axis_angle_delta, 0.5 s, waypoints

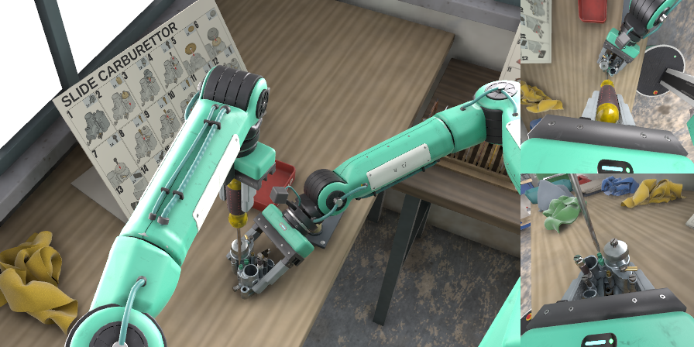R 561 -60 20, 26 85 -47, 96 -29 -1, 75. L 560 -43 255, 0 3 -100, -100 -7 0, 31. Base. Camera 139 433 1053, 40 -51 -76, -79 -61 -1

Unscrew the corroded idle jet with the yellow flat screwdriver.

right position: 0.0 0.0 0.0; rotation: -0.39 -0.91 -0.11 0.2; gripper: 6.5
left position: 0.1 0.0 0.0; rotation: 0.00 0.00 -1.00 60.2; gripper: 0.0
base: 0.0 0.0 0.0
